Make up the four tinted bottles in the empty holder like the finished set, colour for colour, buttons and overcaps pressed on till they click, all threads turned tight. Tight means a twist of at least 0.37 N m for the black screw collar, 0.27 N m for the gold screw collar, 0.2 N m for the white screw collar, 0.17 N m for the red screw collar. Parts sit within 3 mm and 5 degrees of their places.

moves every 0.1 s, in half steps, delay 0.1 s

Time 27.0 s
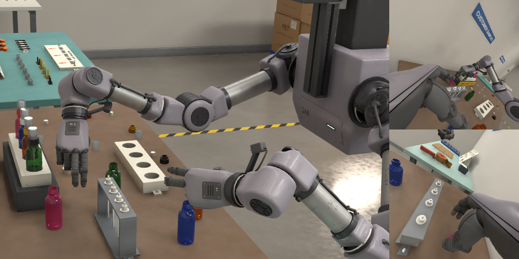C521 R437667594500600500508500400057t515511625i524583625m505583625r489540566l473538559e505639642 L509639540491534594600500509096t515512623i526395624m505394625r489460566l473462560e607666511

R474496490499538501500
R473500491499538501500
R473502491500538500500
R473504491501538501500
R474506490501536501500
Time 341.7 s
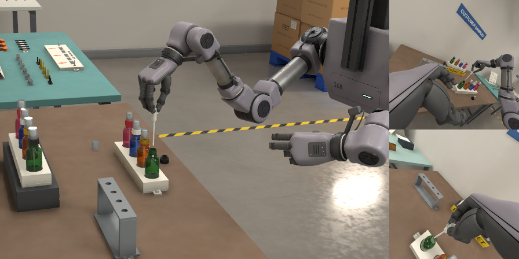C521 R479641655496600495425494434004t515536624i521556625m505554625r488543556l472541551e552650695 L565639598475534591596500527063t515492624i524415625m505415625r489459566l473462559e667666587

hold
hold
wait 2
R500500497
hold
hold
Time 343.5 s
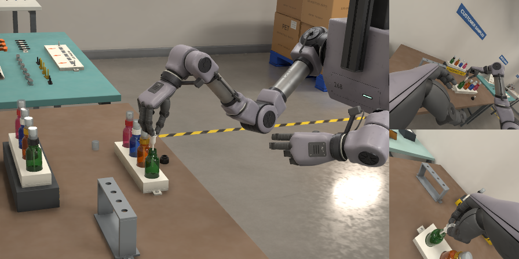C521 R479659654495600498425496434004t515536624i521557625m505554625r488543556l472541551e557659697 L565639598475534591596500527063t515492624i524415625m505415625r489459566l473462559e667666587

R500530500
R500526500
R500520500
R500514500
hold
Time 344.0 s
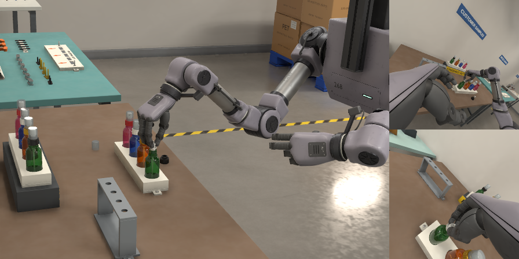C521 R479667654495600498425495434004t515536624i521557625m505554625r488543556l472541551e560663699 L565639598475534591596500527063t515492624i524415625m505415625r489459566l473462559e667666587

hold
hold
Rt500505499i500497499m500498499
Rt500501500i500499500m500499500
Rt500499500i500501500m500501500
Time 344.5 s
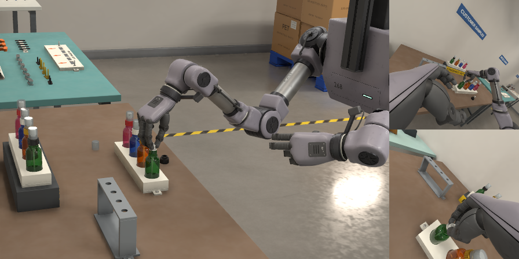C521 R479668654495600498425496434005t515535624i521557625m505554625r488543556l472541551e560664699 L565639598475534591596500527063t515492624i524415625m505415625r489459566l473462559e667666587

hold
Rt500499500i500501500m500501500
Ri500501500m500502500
Rt500495500i501505500m500506500
Rt500495500i501507500m500509500r500498504l500498504
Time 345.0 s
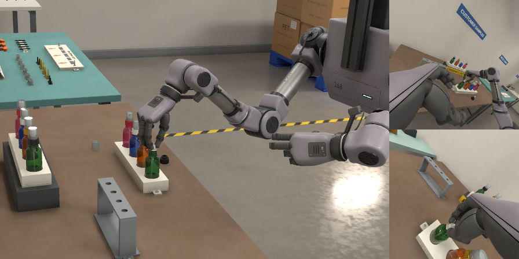C521 R479668654495600498425495434009t515533625i521559625m505557625r488543556l472541551e560664699 L565639598475534591596500527063t515492624i524415625m505415625r489459566l473462559e667666587

Ri500505500r500497506l500499504
Rr500497507l500499504
Rr500499506l500499504
Rl500499504
Rl500499503
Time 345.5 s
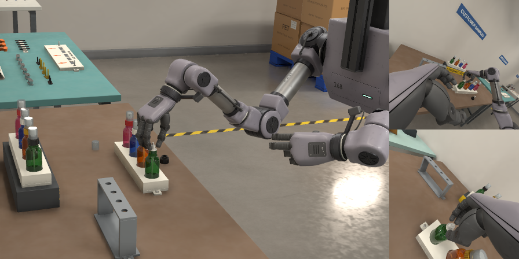C521 R479668654495600498425495434021t515529625i522565625m505565625r489540564l473539557e560664699 L565639598475534591596500527063t515492624i524415625m505415625r489459566l473462559e667666587

Rr500500501
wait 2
R499494501
R500484503
R502470510500496500500t500497500i500504500m500503500
R504456525500492500500t500493500i501507500m500507500
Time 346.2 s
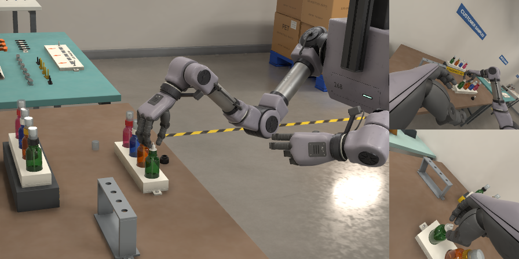C521 R479666655495600498425495434021t515528625i522565625m505565625r489540566l473538559e560663699 L565639598475534591596500527063t515492624i524415625m505415625r489459566l473462559e667666587

R508452551501484499500t500490500i501510500m500510500
R513460577503478497500
R516476594501472496500
R517498600501470496500
R516524594501472496500
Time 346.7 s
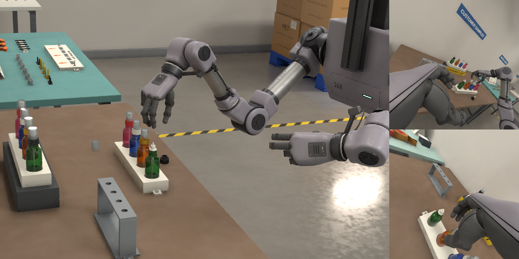C521 R482656673497600499439497421042t515518625i523575625m505575625r489540566l473538559e552664709 L565639598475534591596500527063t515492624i524415625m505415625r489459566l473462559e667666587

R514554582501476496500
R513576569501480496500
R511590556500482497500
R507594548501486499500
R507592539501490499500
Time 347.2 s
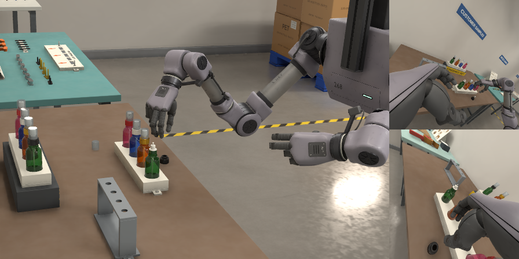C521 R485674693499600500457499410042t515518625i523575625m505576625r489540566l473538559e551676738 L565639598475534591596500527063t515492624i524415625m505415625r489459566l473462559e667666587

R504578528499492499500
R502560521500494500500
R502534513500496500500
R502516504
hold
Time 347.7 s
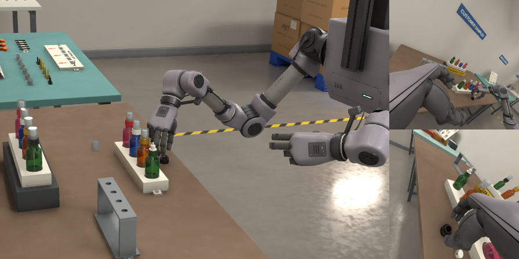C521 R486690699500600500462500407042t515518625i523575625m505576625r489540566l473538559e557682751 L565639598475534591596500527063t515492624i524415625m505415625r489459566l473462559e667666587

R500500500
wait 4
R500508500
R500518500
R500528500
R500530500t500504500i500499500m500499500
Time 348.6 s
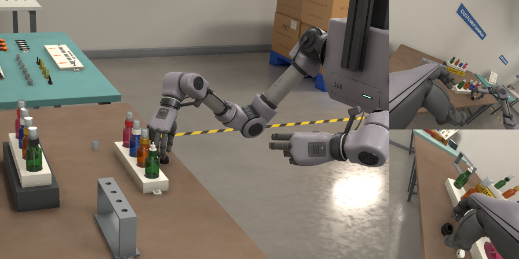C521 R486692699500600500462500407042t515518625i523575625m505576625r489540566l473538559e558682752 L565639598475534591596500527063t515492624i524415625m505415625r489459566l473462559e667666587

R500522500501500499500t500507500i500496500m500495500
R500512500
Rt500505500i500496500m500495500
R500502500t500505500i500496500m500495500
Rt500505500i500496500m500495500
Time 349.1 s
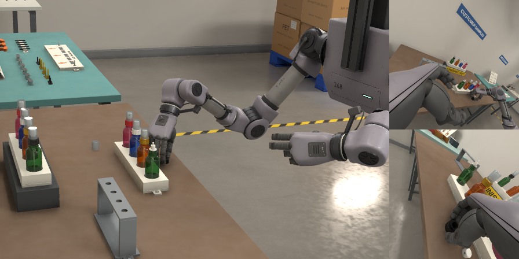C521 R486697699501600500462500407031t515525625i523571625m505571625r489540566l473538559e559683752 L565639598475534591596500527063t515492624i524415625m505415625r489459566l473462559e667666587

Rt500505500i500496500m500495500
Rt500500499i500496500m500501500
Rt500500499i500496500m500501500
Rt500507498i500499500m500497499
R500498500t501516497i500496499m500492498r500500498l500500498
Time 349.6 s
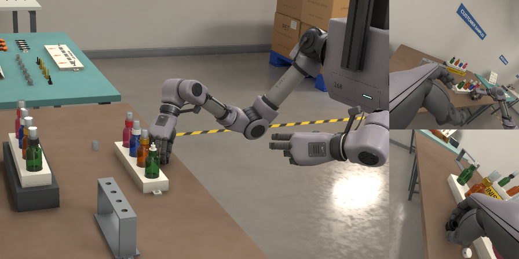C521 R486697699500600500462500407025t515527624i522566625m505568625r489540566l473538559e559683752 L565639598475534591596500527063t515492624i524415625m505415625r489459566l473462559e667666587

R500492500t502515497m500493498r500500497
R500480500t502514496i500494498m500492497r500500497l500500498
R500458500t502515496i499492498m500491497r500500497l500500498
R499442501r500500497l500500498
R499452501t502515495r500500497l500500498
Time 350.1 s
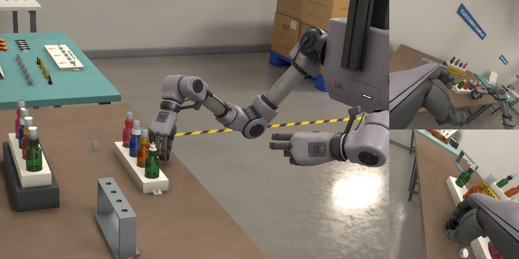C521 R487693699500600500462500407022t515530624i522567625m505567625r489540562l473538557e558682751 L565639598475534591596500527063t515492624i524415625m505415625r489459566l473462559e667666587

R500470500t502516495m500491497r500500497l500500498
R501486499500500500500r500501497l500501498
Rt502517495l500501498
R500500500i499492498r500501498l500501498
Ri499491497m500490496r500501499l500501498
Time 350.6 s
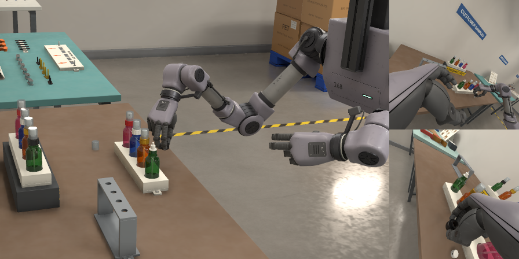C521 R486685699500600500462500407021t515530624i522567625m505567625r488541557l473539553e555680751 L565639598475534591596500527063t515492624i524415625m505415625r489459566l473462559e667666587

R500496500t502518494r500501499 L499500501
R497484497r500501499l500501499 L488506508
R494466495500498500500t502519494r500501499 L471514517
R487438491500496500500m500490496 L446524529
R484414485500494500500t502520493i499491497m500489496 L426532538
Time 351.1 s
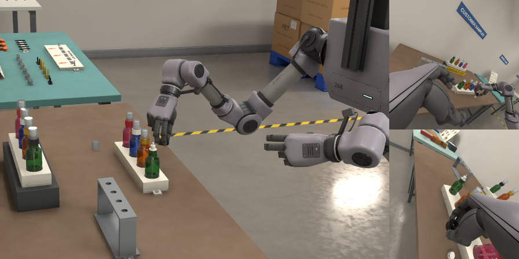C521 R486680698500600500463500407021t515530624i522566625m505566625r488542556l472540551e553678750 L561641600475534591596500527063t515492624i524415625m505415625r489459566l473462559e662669590

R479402481501490499500 L417536546
R478404471500486497500i499490497 L413538547
R473418456500480497500 L410540550
R470442445500476500500 L411540549
R472468433500470500500 L413540547
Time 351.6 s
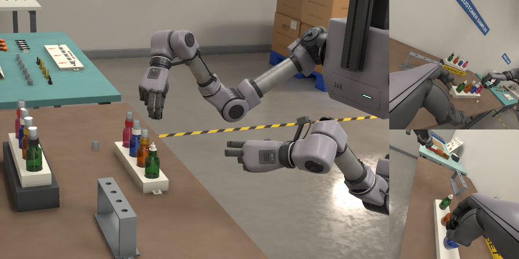C521 R479656689502600501476501403021t515530624i522566625m505566625r488543556l472540551e539663736 L537651613475534591596500526063t515492624i524415625m505415625r489459566l473462559e633680612

R477488424499466499500 L414540549
R484500423497464500500 L414540549
R493508425499462501500 L411540549
R503514426500462503500 L410542547
R509516432497464503500 L411540546
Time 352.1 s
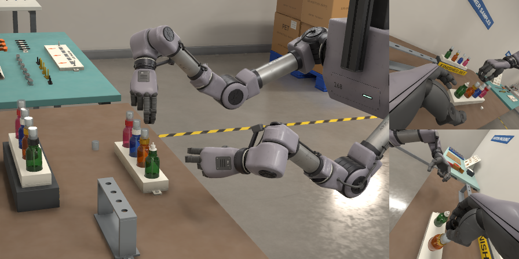C521 R475654669502600501510501401021t515530624i522566625m505566625r488543556l472540551e535646717 L513662626476534591597500526063t515492624i524415625m505415625r489459566l473462559e613676631

R512520440497466503500 L414540546
R514520450500472503500 L413540547
R511514464500480503500 L414540546
R508508480499488501500 L421538544
R504504493 L437536545
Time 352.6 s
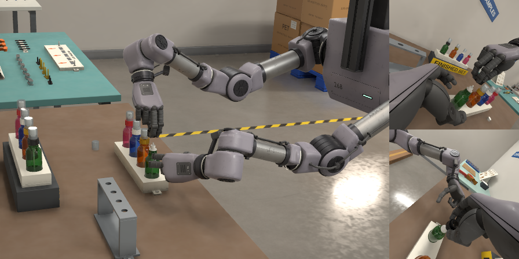C521 R478659655500600500536500407021t515530624i522566625m505566625r488543556l472540551e536636707 L489673640476534591597500525063t515492624i524415625m505415625r489459566l473462559e599664638

L455532543
R501502501500500500500 L472526539
L483522536
R500500500 L491516527
L495510517
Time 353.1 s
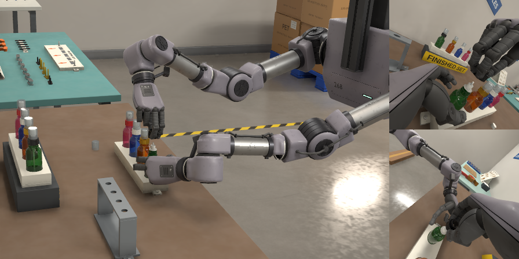C521 R479659655500600500537500407021t515530624i522566625m505566625r488543556l472540551e536636706 L479681652475534591597500526063t515492624i524415625m505415625r489459566l473462559e591653640

L497506506
hold
hold
hold
R500510500 Lt500497501i500503501m500502500
R500520500 Lt501494500i500503500
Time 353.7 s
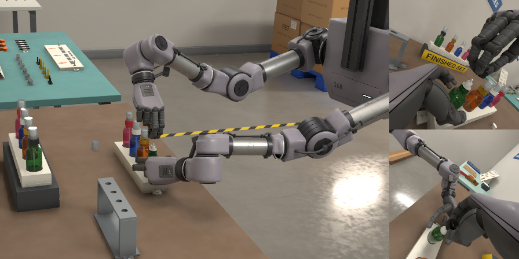C521 R479659655500600500537500407021t515530624i522566625m505566625r488543556l472540551e536636706 L479682653475534591596500527062t515492624i524415625m505415625r489459566l473462559e591652641

R500530500 Lt501485499i499507500m500506499r500500498l500500498
R501534499 Lt500498500i500501500m500501500r500501500l500501500
R501534499 Lt500504500i500499500l500500501
R501530501 Lr500500501l500500501
R500522500
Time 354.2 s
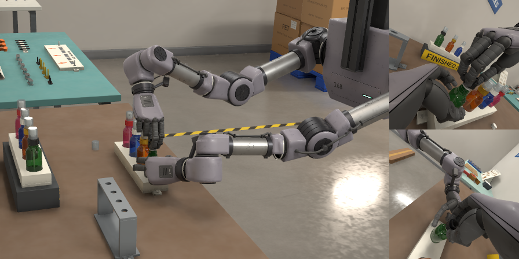C521 R479668655500600500537500407021t515530624i522566625m505566625r488543556l472540551e537640707 L479682653475534591596500527054t515487624i524418625m505417625r489460566l473462559e591652641

R500514500
R500508500
hold
hold
Lt500497500i500502500m500502500
Lt500494500i500505500m500505500
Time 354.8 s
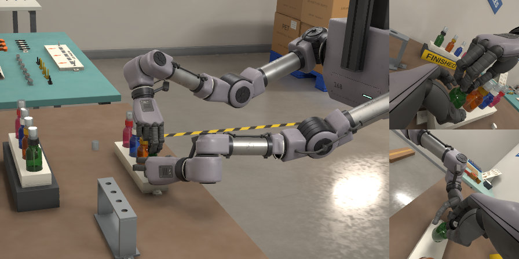C521 R479670655500600500537500407021t515530624i522566625m505566625r488543556l472540551e538641707 L479682653475534591596500527057t515489624i524418625m505417625r489460566l473462559e591652641

Lm500505500
R500502500 Lt500495500i500505500m500505500
Lt500496500i500505500m500505500
Lt500496500i500505500m500505500
Li500505500m500505500
